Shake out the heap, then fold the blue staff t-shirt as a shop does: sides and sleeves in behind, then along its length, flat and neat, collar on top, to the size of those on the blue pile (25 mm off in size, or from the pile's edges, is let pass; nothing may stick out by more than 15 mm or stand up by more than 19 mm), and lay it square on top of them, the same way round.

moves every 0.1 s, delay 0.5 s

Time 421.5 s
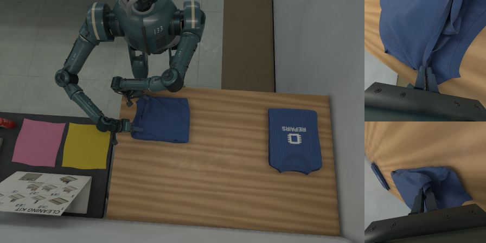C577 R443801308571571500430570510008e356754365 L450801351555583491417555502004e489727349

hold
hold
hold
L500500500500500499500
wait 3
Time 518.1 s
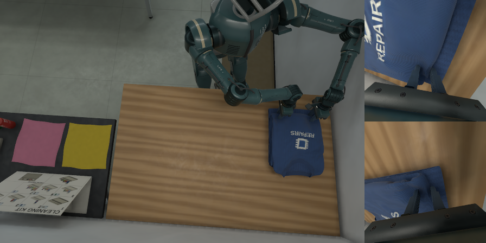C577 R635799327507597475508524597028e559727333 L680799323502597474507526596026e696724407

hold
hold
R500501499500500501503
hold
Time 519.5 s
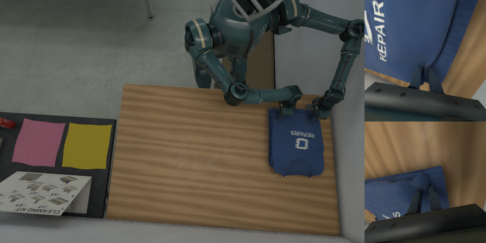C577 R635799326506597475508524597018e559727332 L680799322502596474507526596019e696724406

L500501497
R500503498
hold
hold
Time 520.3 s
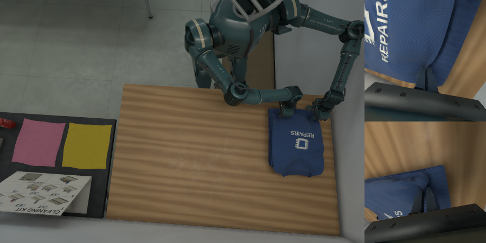C577 R635798325507596475508525597007e559727332 L679799321502597474507526596003e695724405

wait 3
R499502500499500500500 L500499499499500500500
R499499500 L500497500498500500500
R500497501498500500500 L501496502497500500500
R500497503497500499500 L501496503497500499500
R500497505496500499500 L500497504496500499500
R500498506496500499500 L500498505496500500500
R501499507497500499500 L501499506497500500500
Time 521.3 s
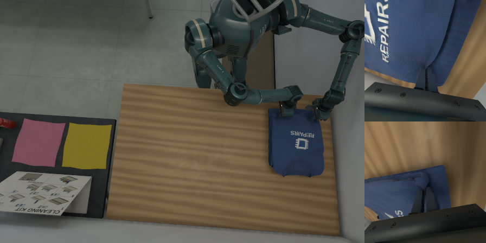C577 R635798325507596474508526596007e559726332 L679798321502596473507526596003e696724405

R501500505 L501499504498500500500
R500500502499500500500
hold
hold
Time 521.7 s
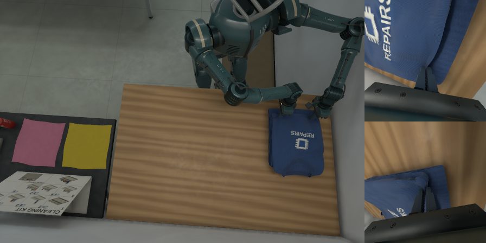C577 R635796326508595469508530595006e559725332 L679797322502595468508531595003e697723409

hold
hold
hold
hold
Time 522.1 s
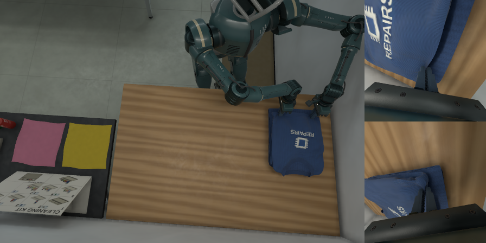C577 R635796328509594466508533594006e559724333 L680796324502594466507534594003e698723412

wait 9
R500501502 L500501502499500500500
R500501504499500500500 L500501504
R500501507498500499500 L500501507498500500500
R501500508497500499500 L501500507497500500500
R501500508497500499500 L501500508497500500500
R501501508497500499500 L501500508497500499500
R500501506 L500501507497500500500
R500500504499500500500 L500501505498500500500
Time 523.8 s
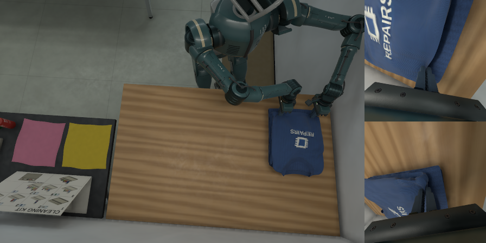C577 R635796329508594466508533594006e560724333 L680797325502594465508534594003e698724413

hold
R500501501
R500501501
hold
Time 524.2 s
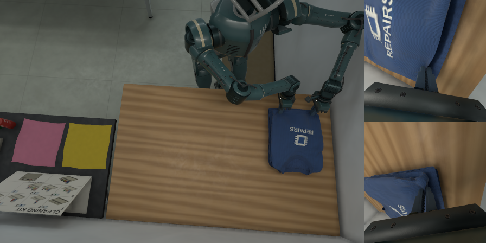C577 R635797332510592461509538592006e561723334 L680797328503592461508539592003e699724418

hold
hold
hold
hold
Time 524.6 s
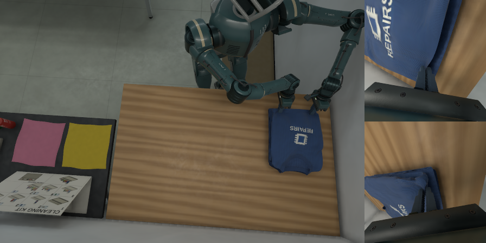C577 R635797333510591460509539592006e561723334 L680797329503591459508540591003e700725420

hold
hold
hold
R500500501 L501500501
R500500502 L503500502
R501501502 L503501503
R501501502 L503501503
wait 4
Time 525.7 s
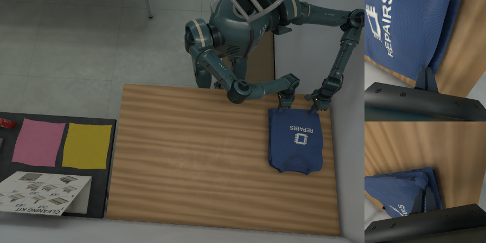C577 R635797334510591461509539592006e562723334 L681797330503591460508540591003e700725420

hold
R500500502501500500538 L500500502501500500540
R501500505502500500500 L500500505502500500540
R501500507503500501500 L501499508503500500535
R501499508504500501500 L501499509504500500500
R500499507504500501500 L500500507504500501500
R500500505 L500500505
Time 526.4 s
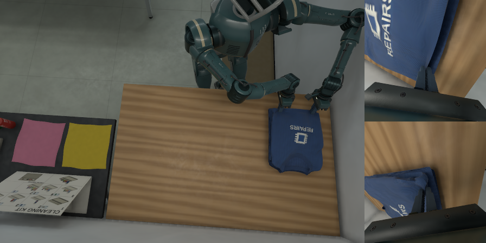C577 R635797334510591460509539592006e562723334 L681797330503591460508540591003e700725421

L501500503501500500500
hold
hold
R500500500501500500500
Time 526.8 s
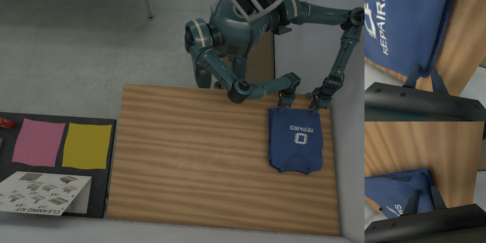C577 R636797337509593464509535593036e562724335 L681797333503593464508536593036e700724422

hold
hold
R499493499 L500493499501500500500
R499485498501500501500 L499485499502500500500
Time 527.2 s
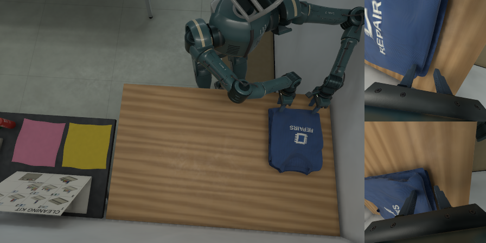C577 R636797338509594466508533594044e563724335 L682797335502594466508534594044e700724423

R498477498503500501500 L499477498503500500500e499488497
R498471498504500501500 L499471497503500500500
R498468497504500501500 L499468497504500500500
R499469497504500501500 L499469497504500501500
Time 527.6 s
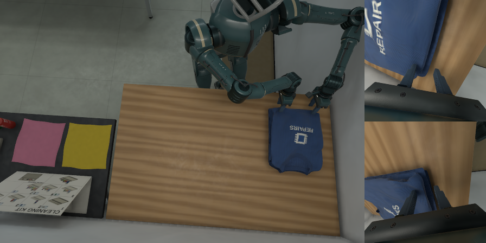C577 R636797338509594467508532594044e562724335 L682797335502594466508534594044e700724423

R499475498 L499475497503500500500
R498483498502500501500 L500482498502500500500
R499491499 L500491499
hold
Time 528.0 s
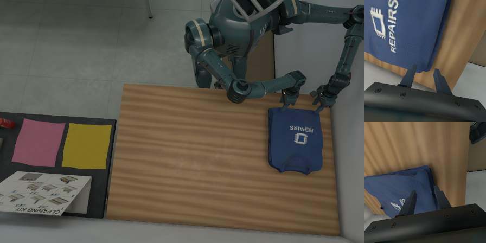C577 R635786337507595471508528596044e560719334 L681786334502595470508530595044e700720422

hold
hold
R494495496 L498495495
R487488492499500499500 L496488488499500500500
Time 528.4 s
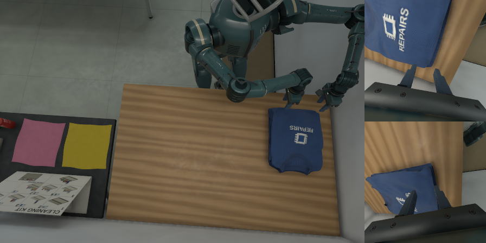C577 R635776336507596475508525597044e559715333 L681777333502596474508526596044e699717420

R480481487498500499500 L494481481498500499500
R475477483497500499500 L492477477498500499500
R473475481497500499500 L492475475497499499500
R472474481497500500500 L492475475497500500500
R472474482497500500500 L492474475497500500500e491487481
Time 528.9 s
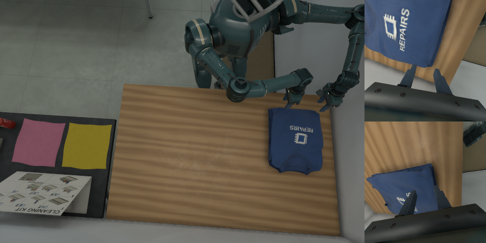C577 R634775336506597475508525597044e557714332 L681775332501597474508526596044e699716419

R473475483498500500500 L492475476497500499500e490486481
R478480486498501500500 L493480480498500499500
R485486490 L496486485498500500500
R493493495499500500500 L499493493
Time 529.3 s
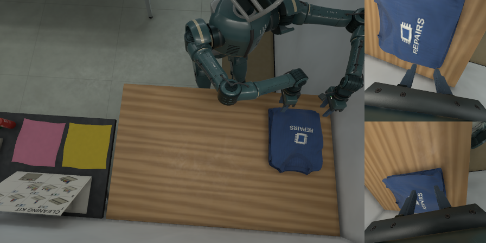C577 R623766329508595471508528596044e546708328 L677766323503596471508529595044e697713411

L500498498
R500500500 L500500500
hold
L499501500500500500506
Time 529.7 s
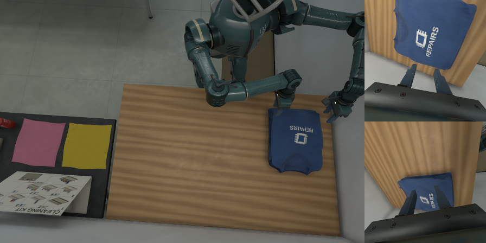C577 R612755322508594467509532594044e534702325 L674755313503594467508532594044e692708403

L493506497502500500500
L486513493505500500500
L479522489508500501500
L475527487510500501500
L475531487511500501500
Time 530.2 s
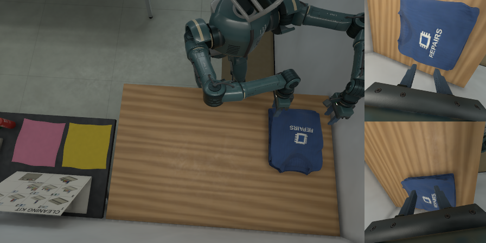C577 R610753320508594467509533594044e532701325 L673753311503594466508534594044e692707402

L478532489510500501500e479509469
L481533492510500501500e480512473
L484533495510500501500e480514474
L488535498510500501500e482515479
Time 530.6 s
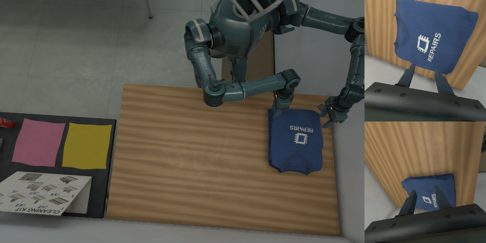C577 R610753320508594467509533594044e532701325 L669757309503596471508529595050e688708395

L492535499508500501500
L494536500
L496536501501500500500
L498530501500500500500
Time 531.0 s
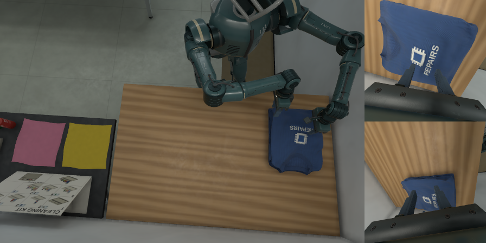C577 R610753320508594467509533594044e532701325 L659771304502599486507514599050e679713381

L499522500
L499512500
L500505500
hold
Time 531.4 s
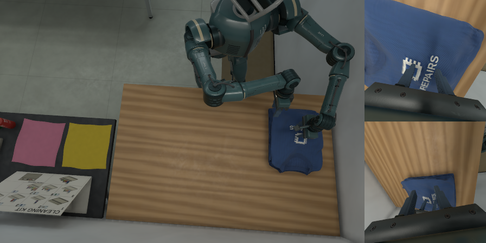C577 R610753320508594467509533594044e532701325 L654786303500600500507500600050e673721374

hold
L500504501
hold
hold
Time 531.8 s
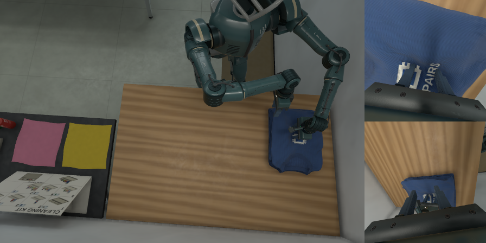C577 R610753320508594467509533594044e532701325 L654797303500600500507500600050e672726373

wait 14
L500495501
L501486501499500500500
L502474500e505484506
L503464501497500500500e507479507
L505461502495500500500e511478512
L507464502493500500500
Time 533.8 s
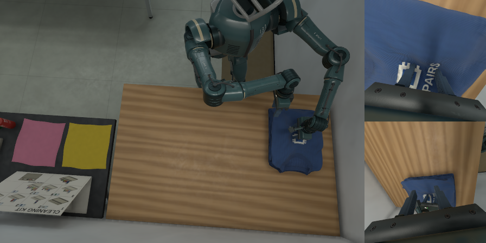C577 R610753320508594467509533594044e532701325 L654797303500600500507500600050e672726373

L511465503492500499500
L514466505491500499500
L518466507490500499500
L521468508490500499500
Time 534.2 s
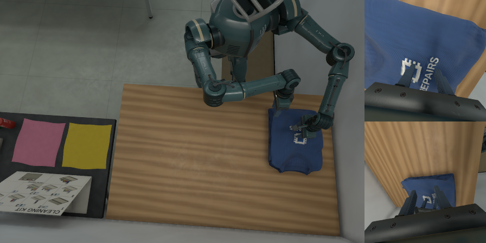C577 R610753320508594467509533594044e532701325 L654787303500600497507503600050e675720376

L524469510491500499500e517488530
L526471511491500499500
L522477510493500499500
L517484508495500499500
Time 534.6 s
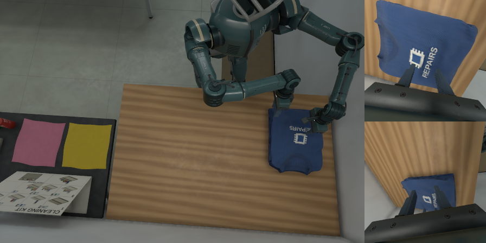C577 R610753320508594467509533594044e532701325 L658773304501599487507513599050e682712384

L509492504
L503498501
hold
hold
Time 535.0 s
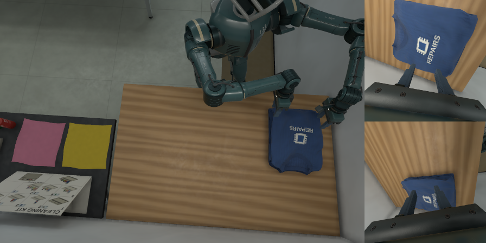C577 R610753320508594467509533594044e532701325 L669758309503596471508529595050e689708397

R507506498502500500500 L502507499502500500494
R515513496505500500500 L505514498504500500500
R523523494508499500500 L508523496508500501500
R527528494509499499500 L509529496510500501500
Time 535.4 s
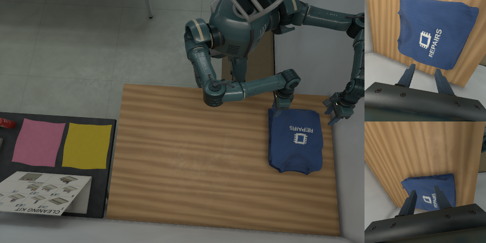C577 R610753320508594467509533594044e532701325 L673753311503594466508533594050e692707402

R527532494509500499500 L509533497510500501500
R524532495510500499500 L508533498510500501500e491509482
R521533496510499499500 L506533499510500501500
R516534497509499499500 L505534499510500501500
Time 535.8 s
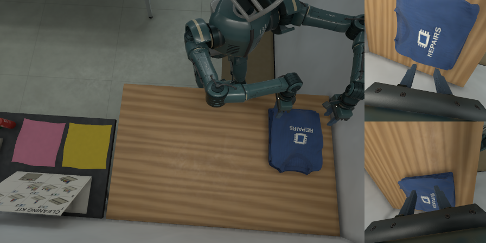C577 R615757319508595471509528596044e535703325 L675757310503596471508529595044e691708400

R512535499509499499500 L504535501510500501500
R508536500508500499500 L504536501509500501500
R505537500505500500500 L503537501
R503537500 L501536501e497516494
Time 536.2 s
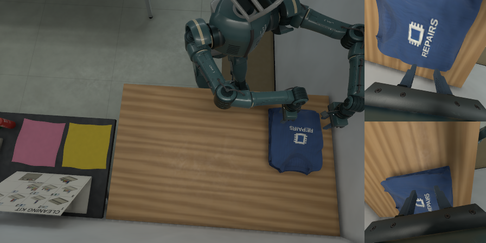C577 R625769317509598484508515599044e545714326 L678770309502599484508516598044e688713392

R502530500 L501529500e498511497
R501522500 L501521500e498508497
R500512500 L500512500
hold
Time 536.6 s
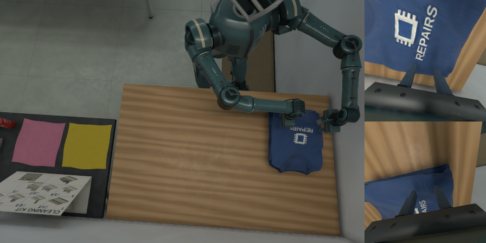C577 R630787316510599499507500600044e550725327 L680787309500600500508500600044e683720384

L500503500501500500500
hold
hold
hold
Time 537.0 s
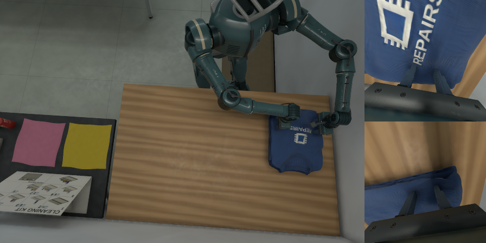C577 R631798316510599500507500600044e552732329 L681798309500600500508500600044e682726382

hold
hold
hold
R500492499500500499492 L500494500500500500493
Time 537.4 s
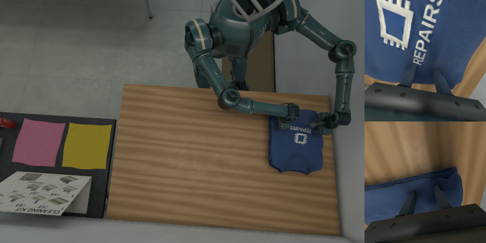C577 R631799316510599499507500600044e552732329 L681798309500600500508500600044e681726382

R500482499 L500484500
R500473499499500499500 L500474498499500499500
R500470498499500499500 L500470497499500498500
R500479494499500497500 L500480495498499497500
R500491488498500495500 L499492491497500496500
R500499477498500494500 L499499485496500495500
R500500468498500494503 L498500479495500495500
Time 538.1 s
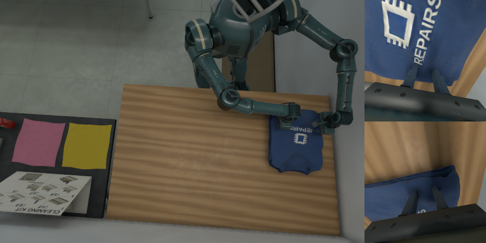C577 R631794316511599499507500600036e551731328 L681794309500600500508500600037e682725382

R499500460498500493500 L497501474496500495500
R499500456498500493500 L497501471496500495500
R498500454498500493500 L497500470495500494500
R499501455497500493500 L497500471495500494500e476503481
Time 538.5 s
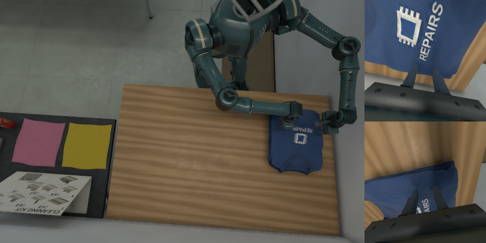C577 R631786312517599496507503600036e549726326 L681786306505600496508503600037e681721382

R499500460497501493500 L498501474495500494500e477503482
R499500466498501494500 L498500477495500494500e480504485
R500501477498500494500 L499501485496500495500e488503492
R501505487498500495500 L500505491497500496500e493504495
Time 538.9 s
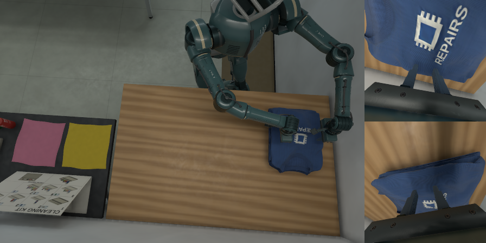C577 R631786297525597494507504600039e546728325 L680787296512599491508508599037e675722375

R501517493498500497500 L501516495e494508497
R502528497 L501526498
R502529499 L501528499
R501523500 L501522500
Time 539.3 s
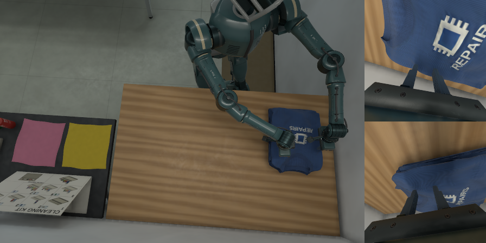C577 R630786278536593490509507599039e549731327 L678786284521596483509516598037e665724368

R500513500500500500497 L500512500
hold
hold
hold
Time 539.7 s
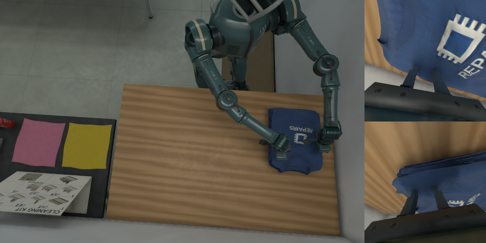C577 R631795275539591489509509599039e550735328 L679794282524595481509517598037e661728366

hold
hold
R500495498500500501514 L500501500500500501514
R500486499 L500492500
R500474501 L500480501499500500500
